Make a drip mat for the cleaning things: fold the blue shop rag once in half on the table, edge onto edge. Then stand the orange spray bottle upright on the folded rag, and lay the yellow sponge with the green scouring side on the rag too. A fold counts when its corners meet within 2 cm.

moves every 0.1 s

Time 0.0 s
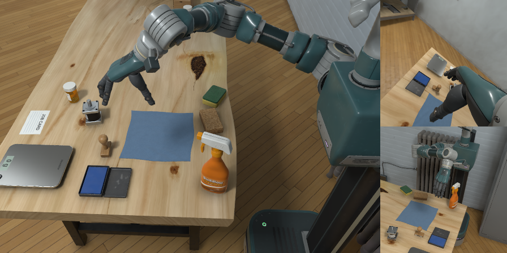C545 R461632404500600500400500503096t515488623i521606624m504606625r487607622l472604602e526609472

R501500499
Rm500498500
Ri498500500m500481499r500489501l500498501
R501499499i496500500m500456485r500458494l502476507
Ri495500500m502444462r502436467l506446496
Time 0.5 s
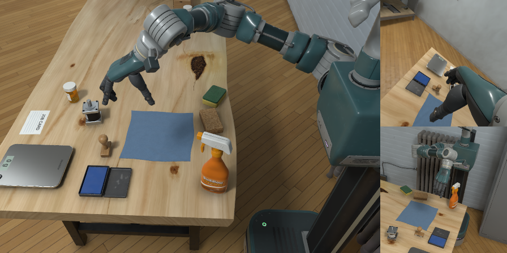C545 R461632404500600500400500503086t515488623i518605624m504573618r487578620l473590608e526609472

Rm502458456r503448447l507438468
Ri498500500m502481468r502475456l504462454
Rl502488462
Rm500499494l500500484
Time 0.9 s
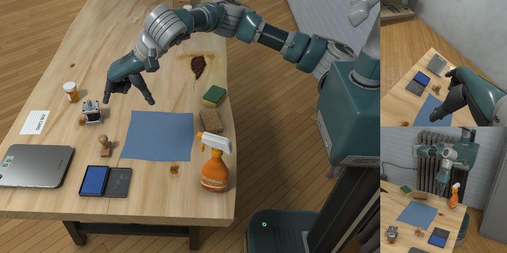C545 R461632404500600500400500503071t515488623i516605624m506543579r490539571l478539563e526609472

Ri500499500m500500495r500501495l501500494
R500507502t500506501i499494501
R497519506t500511501i499489501
R493532511t500512501i500485501
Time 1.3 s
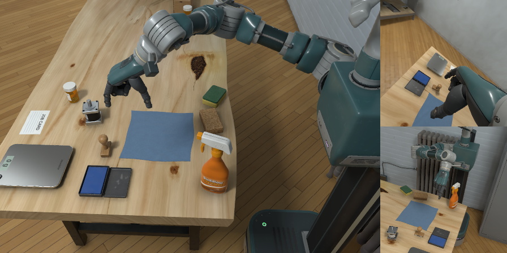C545 R460637406500600500400500503059t515496624i515596625m506543574r490540567l479539559e526611473

R491539514500501500500t500513500i500486500
R490545516t500513500i500487500
R491549515t500513500i500488500
R491551515500501500500t500513500i500487500
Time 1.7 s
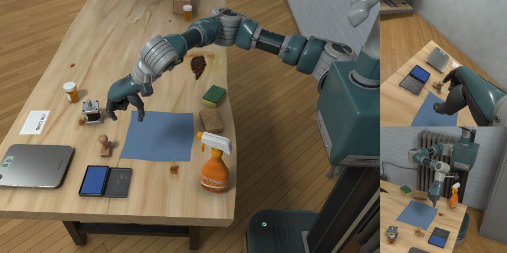C545 R455657413500600500400500504035t515511624i515579625m506543574r490540567l479539559e527621479

R491551515t500512500i500488500
R491551514t500510500i500490500
R492551513500501501500t500509500i500495500
R493549512t500499500i500498500
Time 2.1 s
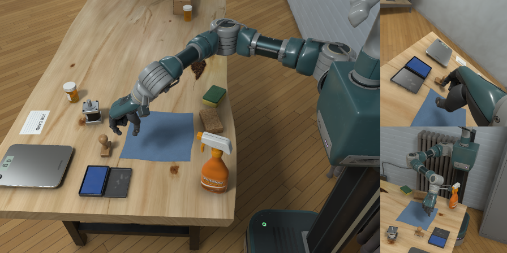C545 R451678419500600500400500505018t515523624i515569625m506543574r490540567l479539559e528632483

R494545510t501511498i502486497m500500499r500501498l500500499
R496538508t500501500i500498500m500500501r500500499l500500501
R497531505t500508498i500493498m500501500l500501500
R498519503t501519495i502485495m500500498r500500498l500501498
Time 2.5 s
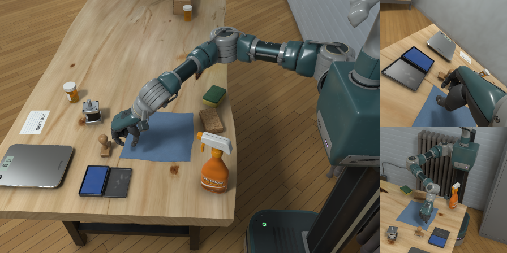C545 R449694423500600500400500505009t515529623i516562624m506544574r490540566l479539559e529640484

R500508501t499499501i499504501m500501500r500500501l501500500
Rm500500501r500500501l500499501
Rl500500501
Rt500495501
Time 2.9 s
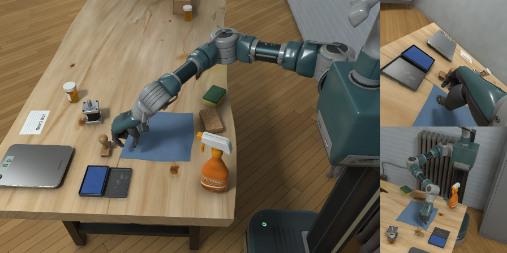C545 R449695423500600500400500505013t515527625i515566625m506544574r490540566l478539559e530641484

hold
hold
R501498498
hold
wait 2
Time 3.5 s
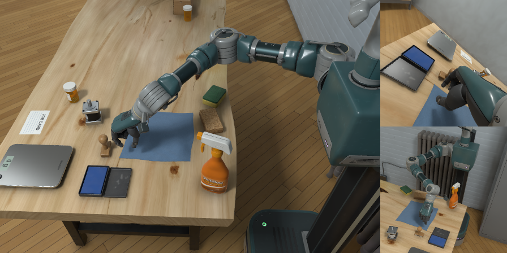C545 R449695423500600500400500505014t515526625i515567625m506544574r490540566l478540559e529641484

R501510498
R500520496
R500525496
R500521497
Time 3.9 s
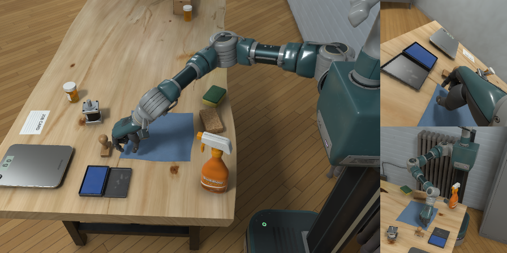C545 R449701422500600500400500505014t515526625i515567625m506544574r490540566l478540559e529644482

R500518499
R501514499
R501508499
hold
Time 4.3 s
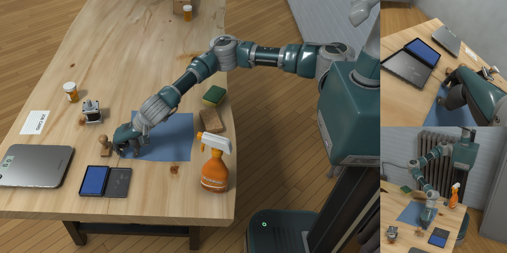C545 R448706422500600500400500505014t514526625i515567625m506544574r490540566l478540559e529646481

Rt501500500
Ri500501500
hold
R502501500
R502497500
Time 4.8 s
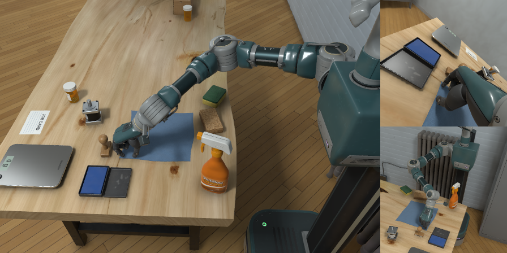C545 R448706422500600500400500505014t515526624i515567625m506544574r490540566l478540559e529646481

R501497499i500501500
Rt501500500
R501501499
R501504500t500503500i500498500
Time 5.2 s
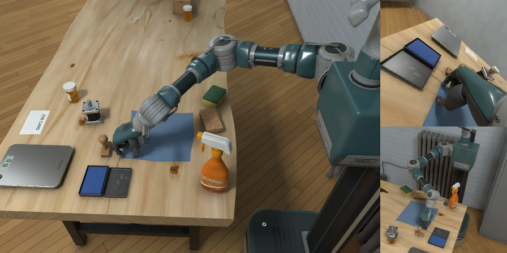C545 R448706421500600500400500505014t516526624i515567625m506544574r490540566l478540559e529646481

R502504500t500504499i500497499
R503504500t500509498i501492498m500500498r500501498l501500499
R503504500t501514496i502488496m500500497r500500497l501500497
R503503500t501513497i502489497m500500497
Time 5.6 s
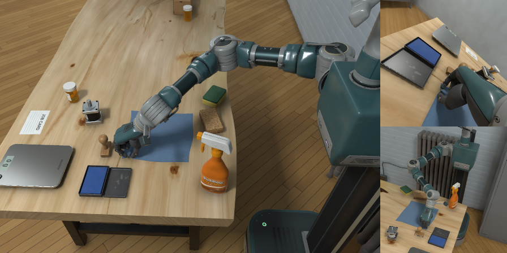C545 R449706422500600500400500505000t516536622i517558622m506544572r490540564l479540557e529646482

R504502499i501493498m500500497r500500497
R504501499t500504499m500500497r500500497l500500498
R504501499t500503499i500496499m500500497l500500498
R504501499t500504499m500500497r500500497l500501498
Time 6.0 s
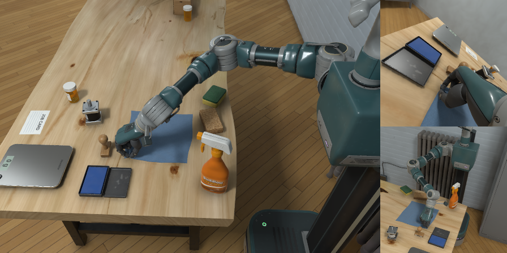C545 R450707422500600500400500505000t516540621i517555622m506544569r490540561l479540555e530646482

R504501499i500495499m500500497l500501498
R504501499m500500497r500501497l500501498
Rt501505499i501494499m500500497l500501498
R502500499m500500497r500501498l500501498
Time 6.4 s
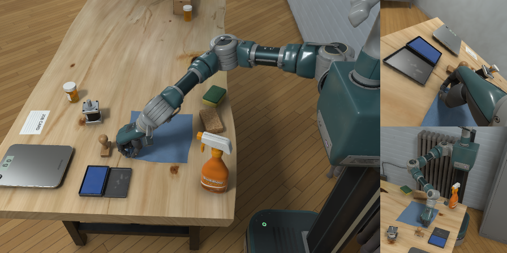C545 R451707422500600500400500505000t516540622i517555623m506544565r490541558l478541552e530646483

R502495500t500506498i501493498m500501498r500501498
R502490502t500507498m500501498
R501484505r500501499
R501483508i501493498r499502499
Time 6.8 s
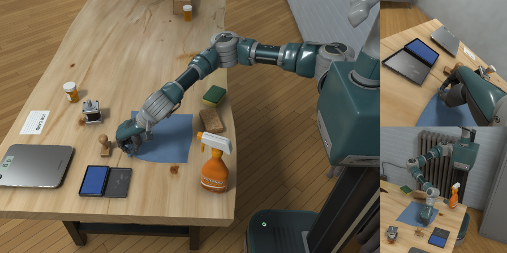C545 R451702423500600500400500505000t516540622i516555623m506545563r490542556l478542551e530644484

R502483512
R502483515t501508497
R501482519t501509497i502492497
R501483522
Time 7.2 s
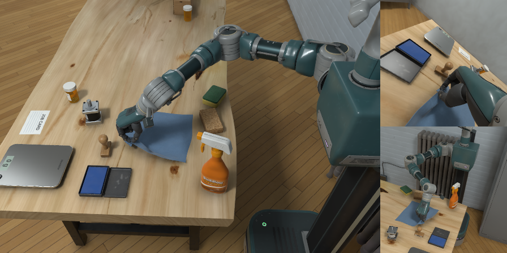C545 R451695431500600500400500505000t516540622i517555624m506545562r490543556l478542551e533641489

R501485525i501492497
R501488527
R501493528
R502497529
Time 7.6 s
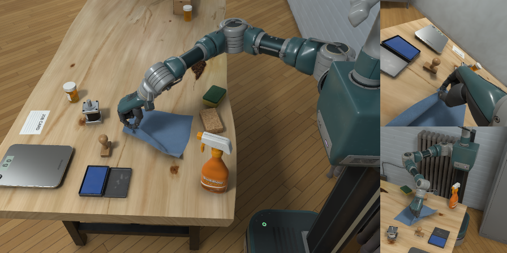C545 R451691443500600500400500505000t516540623i516555624m506545562r490543556l478542551e538638496

R503500529
R503501529
R503501526
R502501521
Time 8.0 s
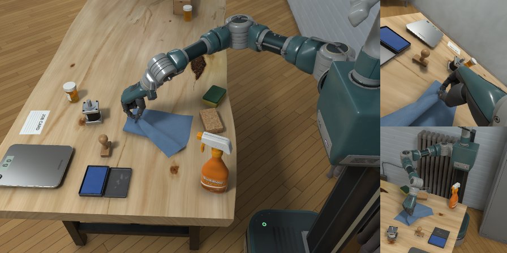C545 R452692455500600500400500505000t516540623i516555624m506545562r490543556l478542551e543638503

R501500511
hold
R501499499
hold
hold
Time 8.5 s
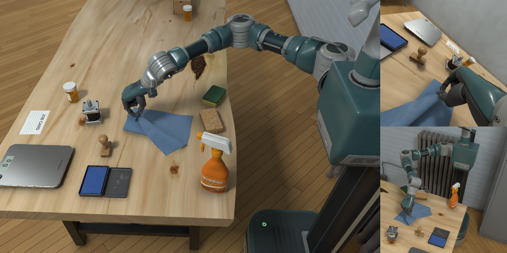C545 R452692457500600500400500505000t516540623i516555624m506545562r490543556l478542551e545638504

R499503506500503500500
R497507513500506500500
R496509518500508500500
R496509518500508500500
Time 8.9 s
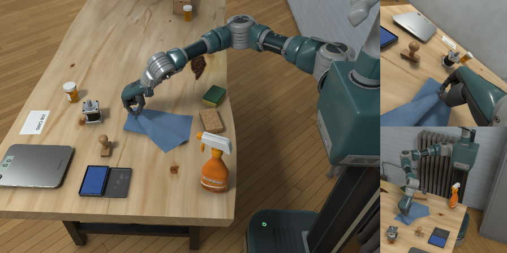C545 R450695462500600500401500514000t516540623i516555624m506545562r490543556l478542551e545639504

R498509517501506500500
R499510514501505500500
R500510512
R501510509500502501500
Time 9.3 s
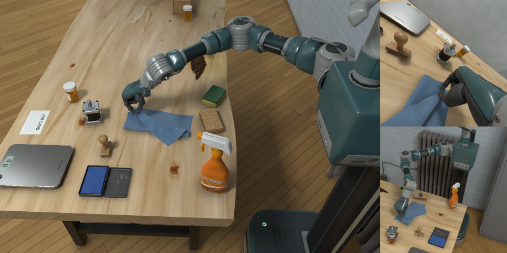C545 R450699469500600500402500520000t516540623i516555624m506545562r490543556l478542551e546641505

R502509507
R502508505
R501505503
hold
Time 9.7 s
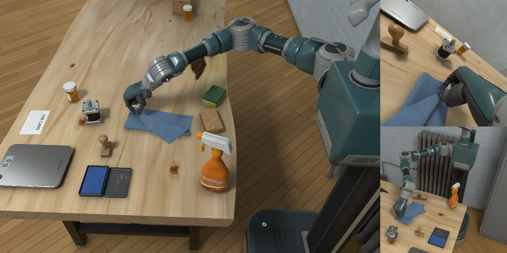C545 R450702471500600500402499521000t516540623i516555624m506545562r490543556l478542551e547642505

hold
hold
R502499502
R503499505
R504499506
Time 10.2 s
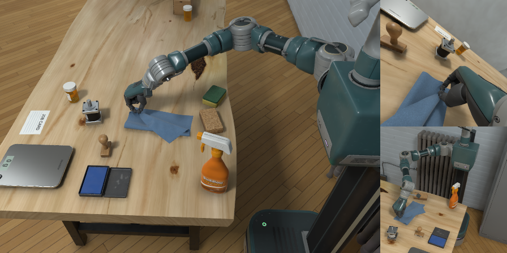C545 R450702472499600500402499521000t516540623i516555624m506545562r490543556l478542551e548642506

R503499506
hold
hold
R501499499
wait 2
Rt500504499i500497499m500500502r500499502l500499501
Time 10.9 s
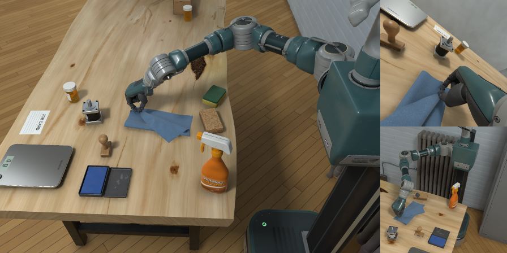C545 R451702474500600500402499521000t516540623i516555624m506545562r490543556l478542551e549642507

Rt500494501i500506501m500499507r500499503l501497503
Rt500487502i499512502m500500507r500498508l501498507
Rt500486502i499513502m500499509r500499505
Ri499508501l500500504
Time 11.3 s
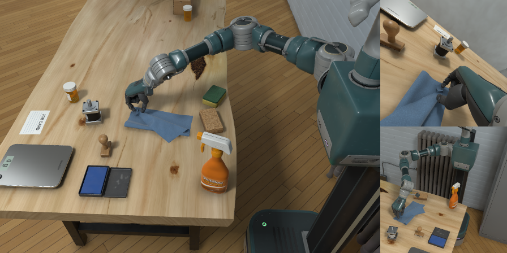C545 R451702474499600500402499521012t515528624i516566626m507544572r490541563l479539558e549642507

Rr500500502l500500502
Rt500499500
Rm500500501r500500502l501500501
Rr500500502
R501497499
R502488498r500499501
